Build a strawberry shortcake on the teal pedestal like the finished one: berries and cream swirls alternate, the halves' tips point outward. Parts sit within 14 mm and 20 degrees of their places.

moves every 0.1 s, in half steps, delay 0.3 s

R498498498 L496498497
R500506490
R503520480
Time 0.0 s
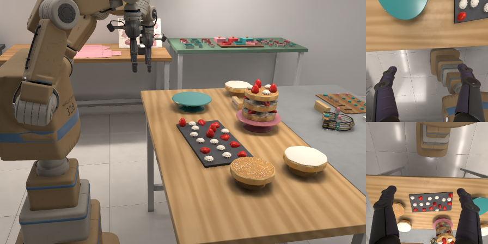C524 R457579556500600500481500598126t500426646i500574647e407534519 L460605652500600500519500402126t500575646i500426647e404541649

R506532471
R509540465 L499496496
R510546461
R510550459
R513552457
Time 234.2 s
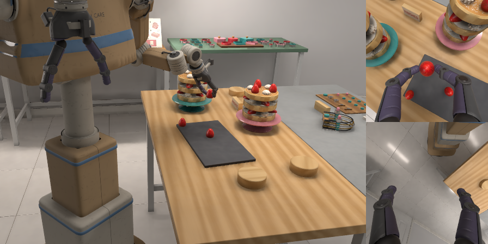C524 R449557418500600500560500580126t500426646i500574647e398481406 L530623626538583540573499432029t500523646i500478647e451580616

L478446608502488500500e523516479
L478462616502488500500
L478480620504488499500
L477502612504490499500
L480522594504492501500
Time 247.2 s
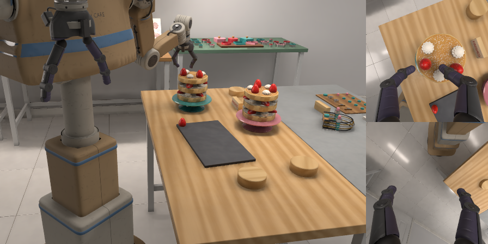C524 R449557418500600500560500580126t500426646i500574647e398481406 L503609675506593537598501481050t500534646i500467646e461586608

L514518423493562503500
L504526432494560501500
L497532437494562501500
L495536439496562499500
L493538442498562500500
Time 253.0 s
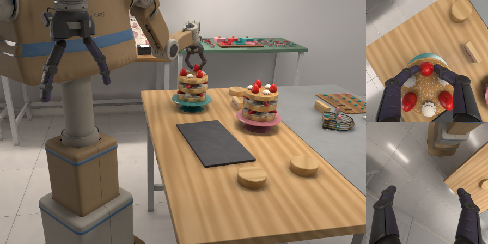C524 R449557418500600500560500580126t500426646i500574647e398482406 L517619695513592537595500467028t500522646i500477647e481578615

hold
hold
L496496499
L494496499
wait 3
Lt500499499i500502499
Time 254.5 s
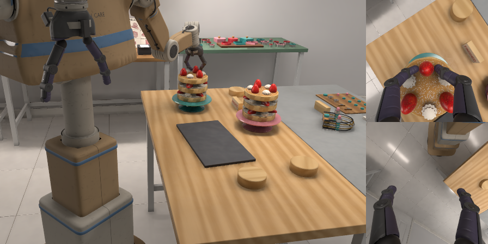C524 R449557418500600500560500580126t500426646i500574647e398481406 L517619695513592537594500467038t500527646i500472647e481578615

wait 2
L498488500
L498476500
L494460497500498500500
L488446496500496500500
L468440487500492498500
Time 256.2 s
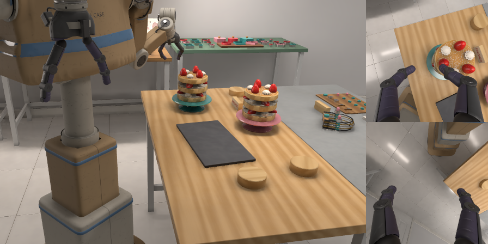C524 R449557418500600500560500580126t500426646i500574647e398481406 L480601676505589545600495498050t500534646i500467647e442585604

L430500469502490500500
L454500481500494500500
L477500492
hold
L498500502
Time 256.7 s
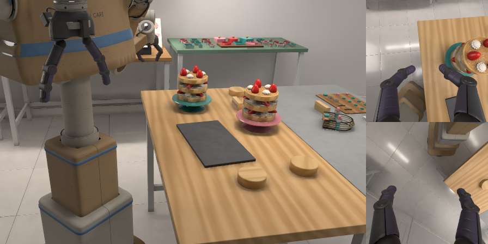C524 R449557418500600500560500580126t500426646i500574647e398481406 L458601664499587548599494513050t500534646i500467647e431586590

hold
hold
hold
hold
hold
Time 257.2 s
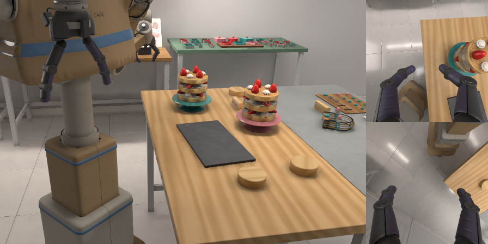C524 R449557418500600500560500580126t500426646i500574647e398481406 L456602664498588548599494514050t500534646i500467647e431586589

hold
hold
hold
hold
hold
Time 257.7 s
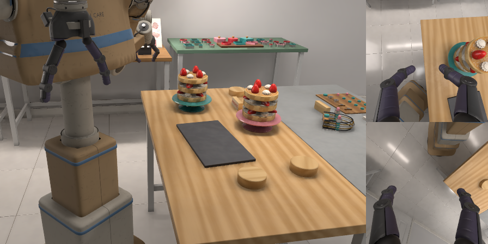C524 R449557418500600500560500580126t500426646i500574647e398481406 L456602664498588548599494514050t500534646i500467647e431586589

hold
hold
hold
hold
hold
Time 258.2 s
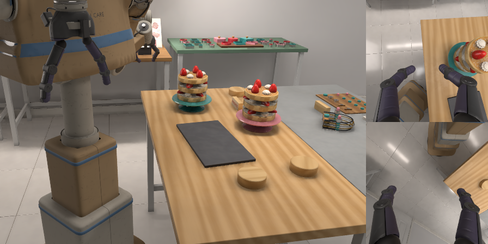C524 R449557418500600500560500580126t500426646i500574647e398481406 L456602664498588548599494514050t500534646i500467647e431586589

done
